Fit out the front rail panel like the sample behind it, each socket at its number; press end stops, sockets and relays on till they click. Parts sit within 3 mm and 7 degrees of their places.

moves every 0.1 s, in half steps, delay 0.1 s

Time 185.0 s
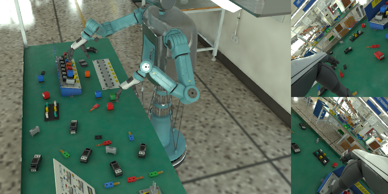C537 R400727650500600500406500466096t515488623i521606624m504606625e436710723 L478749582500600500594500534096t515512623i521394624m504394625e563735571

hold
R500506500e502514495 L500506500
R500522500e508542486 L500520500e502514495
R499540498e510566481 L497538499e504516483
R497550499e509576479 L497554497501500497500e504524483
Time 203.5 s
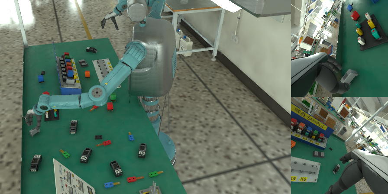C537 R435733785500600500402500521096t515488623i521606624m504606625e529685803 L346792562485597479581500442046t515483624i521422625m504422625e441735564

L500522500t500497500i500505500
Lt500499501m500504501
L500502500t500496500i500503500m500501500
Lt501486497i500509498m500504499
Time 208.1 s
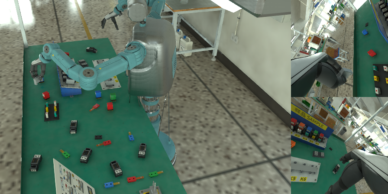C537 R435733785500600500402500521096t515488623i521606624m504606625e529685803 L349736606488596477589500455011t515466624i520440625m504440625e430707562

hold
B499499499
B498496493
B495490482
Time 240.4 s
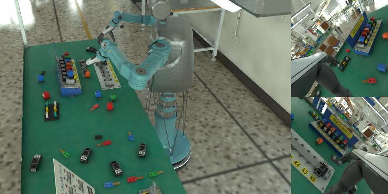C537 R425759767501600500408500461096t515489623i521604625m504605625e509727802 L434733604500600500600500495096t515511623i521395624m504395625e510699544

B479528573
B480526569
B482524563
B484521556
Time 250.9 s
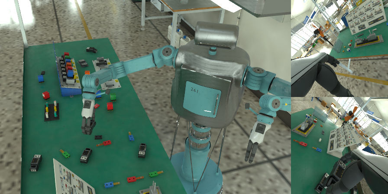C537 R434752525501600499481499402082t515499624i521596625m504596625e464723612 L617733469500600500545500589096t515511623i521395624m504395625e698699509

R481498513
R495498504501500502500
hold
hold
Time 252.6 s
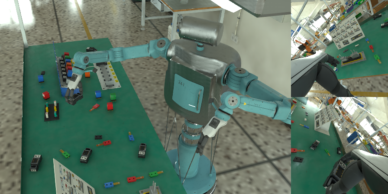C537 R404752588500600500451500413082t515499624i521596625m504596625e460722661 L566733478500600500569500572096t515511623i521395624m504395625e655699494

B496472422
Rt500524500i499483501 B496472421
B496472421
B496472422
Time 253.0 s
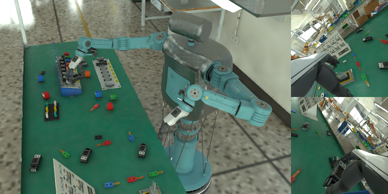C537 R396752649500600500430500429082t515499624i521596625m504596625e472722709 L522733499500600500586500551096t515511623i521395624m504395625e608699491

B496473424
B496474427
B497475431
B497477436
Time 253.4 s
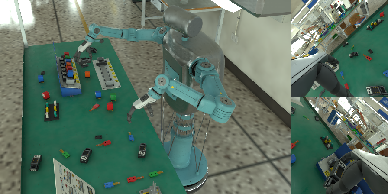C537 R401752696500600500417500445082t515499624i521596625m504596625e485722735 L494733523500600500595500532096t515511623i521395624m504395625e581699496

B497479442
B498482449
B499485456
B499488465
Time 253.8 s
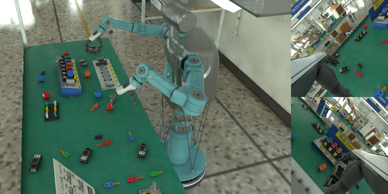C537 R415752739500600500407500462082t515499624i521596625m504596625e507722762 L472733552500600500599500513096t515511623i521395624m504395625e550699509

B499490474
B499493482
B500497491
hold
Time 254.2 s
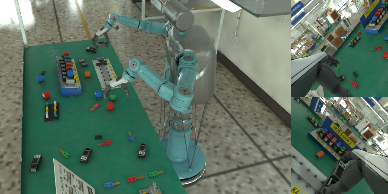C537 R423752754500600500405500469082t515499624i521596625m504596625e514722769 L466733563500600500600500506096t515511623i521395624m504395625e542699514

hold
hold
hold
hold
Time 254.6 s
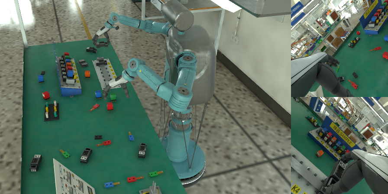C537 R423752754500600500405500469082t515499624i521596625m504596625e514722769 L466733563500600500600500506096t515511623i521395624m504395625e542699513

hold
hold
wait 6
R499514496
R499530492
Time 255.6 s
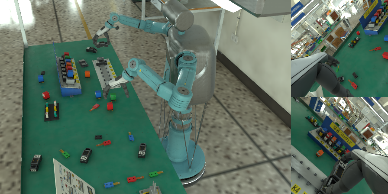C537 R423752754500600500405500469082t515499624i521596625m504596625e514723769 L466733563500600500600500506096t515511623i521395624m504395625e542699514

R499550492
R498564494
R498578494
R498586494
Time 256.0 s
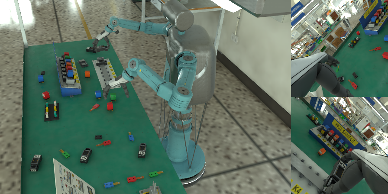C537 R422764752500600500405500469082t515499624i521596625m504596625e515727767 L466733563500600500600500506096t515511623i521395624m504395625e542699514

R499590496
R499588498
R502578499
R502564499
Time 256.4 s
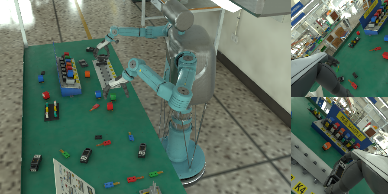C537 R422780751500600500405500469082t515499624i521596625m504596625e515733765 L466733563500600500600500506096t515511623i521395624m504395625e542699514

R500546500
R500532500
R500516500
hold
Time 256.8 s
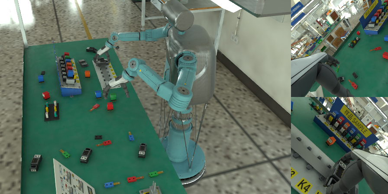C537 R422791751500600500405500469082t515499624i521596625m504596625e515737762 L466733563500600500600500506096t515511623i521395624m504395625e542699514

hold
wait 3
R499498498
hold
hold
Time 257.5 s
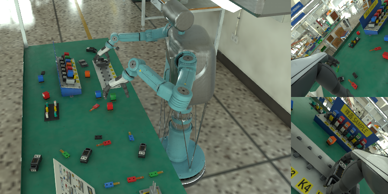C537 R422791751500600500405500469082t515499624i521596625m504596625e515737762 L466733563500600500600500506096t515511623i521395624m504395625e542699514

hold
hold
R498500501
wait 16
Rt501523500
hold
hold
hold
hold
hold
hold
hold
hold
hold
hold
hold
hold
hold
R500502500502500499500t501530499i500481501m500490500
R500508500504502500500t501531499
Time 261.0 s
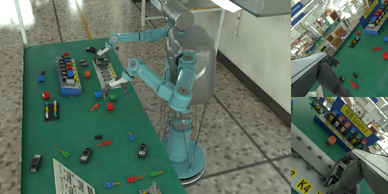C537 R422791751500600500405500469082t515499624i521596625m504596625e515737762 L466733563500600500600500506096t515511623i521395624m504395625e542699514

R500516500i499480501
R500522500i499480501
R500522500
R499518498
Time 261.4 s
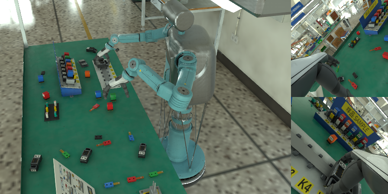C537 R422795751500600502405500470081t515499625i521596625m504596625e515738761 L466733563500600500600500506096t515511623i521395624m504395625e542699514

R500514500
R500514500
R500514500
R503518501
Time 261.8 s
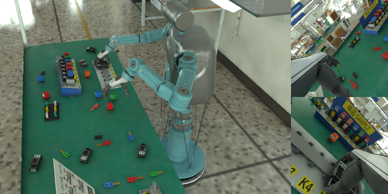C537 R422797751499600502405500470081t515499624i521595625m504596625e515739760 L466733563500600500600500506096t515511623i521395624m504395625e542699514

R503522501
R503526501
hold
hold
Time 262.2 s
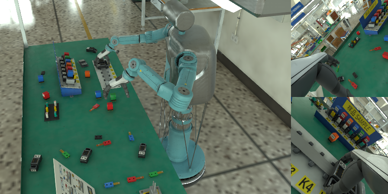C537 R422798751499600502405500470082t514499624i521595626m504596625e515739760 L466733563500600500600500506096t515511623i521395624m504395625e542699514

hold
R503514501t501518501i500489501m500495500
R503504501t500502500i500499500m500499500
R503502501t500499500i500501500m500501500
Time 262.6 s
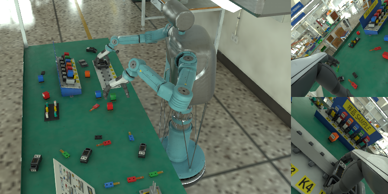C537 R422797751500600502405500470082t515498624i521595626m504596625e515739760 L466733563500600500600500506096t515511623i521395624m504395625e542699514

Rt500498500i500501500m500502500
Rt500498500i500502500m500502500
Rt500498500i500502500m500502500
Rt500493499i500504500m500508500
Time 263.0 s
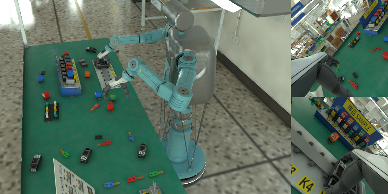C537 R422798751500600502405500470088t515496624i521598625m504599625e515739760 L466733563500600500600500506096t515511623i521395624m504395625e542699514

Ri500506499m500507500
Ri500505499m500505500
Rt501498500
Ri500501500
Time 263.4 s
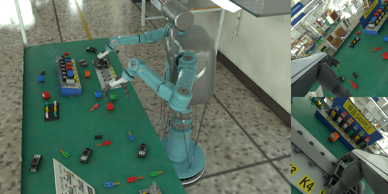C537 R422798751500600502405500470096t515489623i521605624m504605625e515739760 L466733563500600500600500506096t515511623i521395624m504395625e542699514

hold
hold
hold
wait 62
R500482500
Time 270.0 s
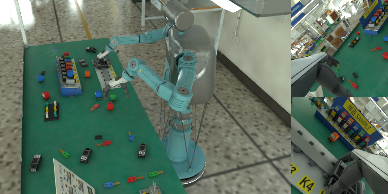C537 R422798751500600502405500470096t515488623i521605624m504605625e515739760 L466733563500600500600500506096t515511623i521395624m504395625e542699514

R500462500
R500438500503498501500
R501422502504496500500
R504406511505494502500
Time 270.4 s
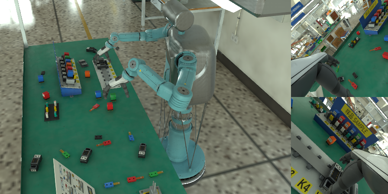C537 R422786752499600504405500469096t515488623i521605625m504605625e516735764 L466733563500600500600500506096t515511623i521395624m504395625e542699514

R508400521507490502500
R513400534510488503500
R515404546510488503500
R520414559508488504500
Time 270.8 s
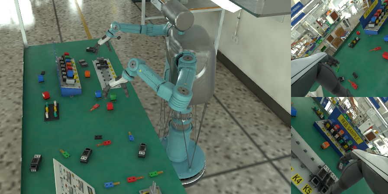C537 R424767757497600509407500463096t515488623i521605625m504605625e517729768 L466733563500600500600500506096t515511623i521395624m504395625e542699514

R523424568508488505500
R528436579510488505500
R530444587510488505500
R532454591510490505500
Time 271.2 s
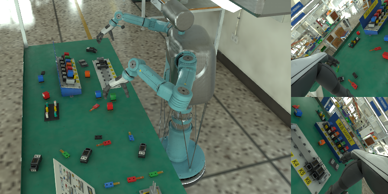C537 R429752773492598516411500455096t515488623i521605625m504605625e522720774 L466733563500600500600500506096t515511623i521395624m504395625e542699514

R532464593508490505500
R530476585508492504500
R525486572505494502500
R516494554504494500500
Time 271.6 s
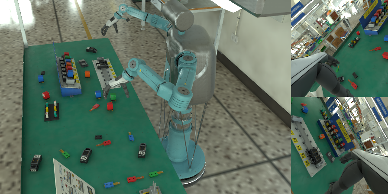C537 R435745791487597521414500449096t515488623i521605625m504605625e526714777 L466733563500600500600500506096t515511623i521395624m504395625e542699514

R511498536503496501500
R506500517
hold
hold
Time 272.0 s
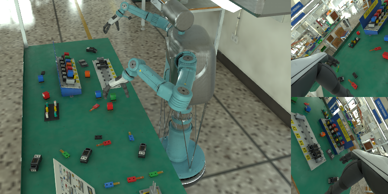C537 R437744798486597521416500446096t515488623i521605625m504605625e527713778 L466733563500600500600500506096t515511623i521395624m504395625e542699514

hold
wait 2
B500502502
B500509509
B500521521
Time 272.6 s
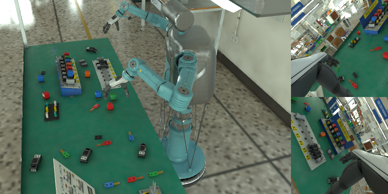C537 R436745795486597521416500446096t515488623i521605625m504605625e525713776 L467733561500600499600500507096t515511623i521395624m504395625e543699512

B500533533
B500543543
B499552551
B498558557
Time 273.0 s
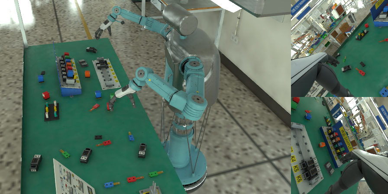C537 R422745765484597519422500437096t515488623i521605625m504605625e515713759 L477733535500600500598500517096t515511623i521395624m504395625e556699498

B498561561
B498562563
R501500502 B498562562
B498558558
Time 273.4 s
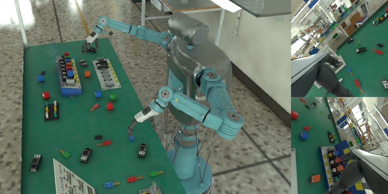C537 R405745700480597516437500422096t515488623i521605625m504605625e496713710 L508733487500600500593500538096t515511623i521395624m504395625e596699465

B499552552
B499543544
B500533534
R498502505500500500500 B500522523
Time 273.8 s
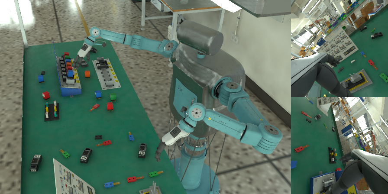C537 R402744656478597513449500414096t515488623i521605625m504605625e490713679 L533734459500600500586500550096t515511623i521395624m504395625e623699450

B500511511
B504503507
B512503516
B523506531
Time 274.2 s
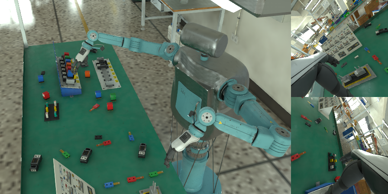C537 R398744646477597512452500412096t515488623i521605625m504605625e486713671 L538733455500600499584500554096t515511623i521395624m504395625e628699448

B534510545
R499500492 B542514556
B548517564
B551518569
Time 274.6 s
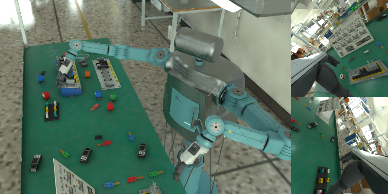C537 R379745599476597508467500405096t515488623i521605625m504605625e461713638 L548733433500600500574500567096t515511623i521395624m504395625e638699442

B552517571
B550517569
B546516563
B540513554
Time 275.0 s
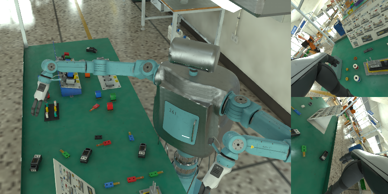C537 R365745535475597503488500401096t515488623i521605625m504605625e437713591 L565733408500600500559500581096t515511623i521395624m504395625e652699436

B532510544
B522507531
B512503517
hold
